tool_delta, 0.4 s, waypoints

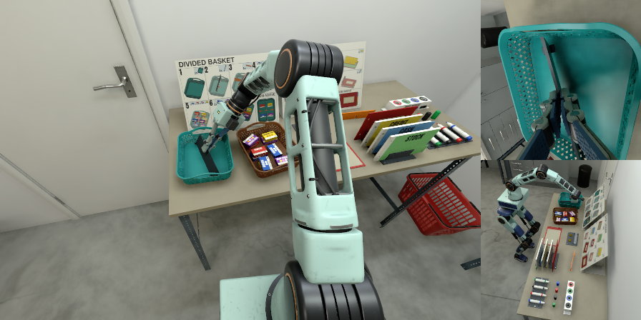R -129 568 563, -58 77 -26, 70 64 32, 3. Base. Camera 615, 0 75 66, 100 0 0

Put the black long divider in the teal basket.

R501482484472502510497
